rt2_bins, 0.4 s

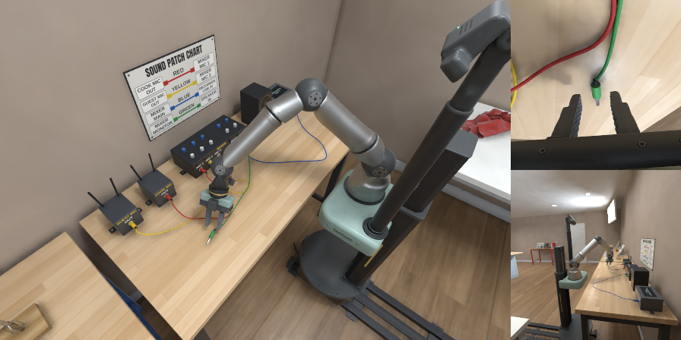R 393 515 44, -16 48 -86, -95 -32 0, 34. Base. Camera -26 799 878, 42 -52 -74, -77 -63 1

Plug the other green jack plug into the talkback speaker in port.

0 124 139 109 127 128 127 175 128 128 128
